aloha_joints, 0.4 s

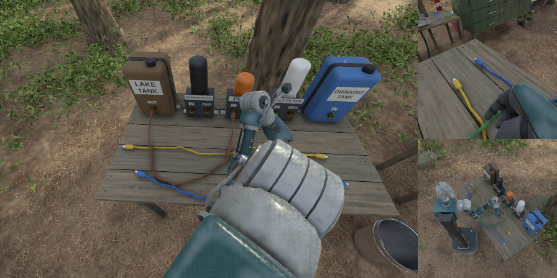R joints 7 4 65 120 -54 -116 123, 93 -545 922, -10 -59 -80, -91 37 -16, 20, tips 15 23 124, 15 71 126, 6 44 74, -10 40 66, -21 39 59. Torso joints 751. Base. Head -53 56. Camera 94 -61 1461, 34 -45 -83, -80 -60 0
[0.122, 0.067, 1.128, 2.088, -0.948, -2.027, 2.142, 0.21, 0.015, 0.023, 0.124, 0.015, 0.071, 0.126, 0.006, 0.044, 0.074, -0.010, 0.040, 0.066, -0.021, 0.039, 0.059, 0.751, 0.000, 0.000, 0.000, -0.924, 0.976]

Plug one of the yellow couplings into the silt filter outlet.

[0.238, 0.132, 1.280, 1.935, -1.158, -2.029, 2.203, 0.21, 0.015, 0.023, 0.124, 0.015, 0.071, 0.125, 0.006, 0.043, 0.074, -0.010, 0.040, 0.066, -0.021, 0.040, 0.059, 0.751, 0.000, 0.000, 0.000, -0.924, 0.976]
